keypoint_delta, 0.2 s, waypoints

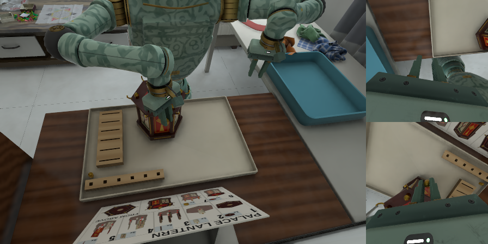R -15 520 388, 14 98 -12, -64 0 -76, 14. L 308 473 590, 0 100 0, -99 0 16, 27. Base. Camera 721, 6 80 59, 100 -7 0

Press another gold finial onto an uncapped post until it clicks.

R479461546489500492507500514 L500500500500500500500500500 B500500500
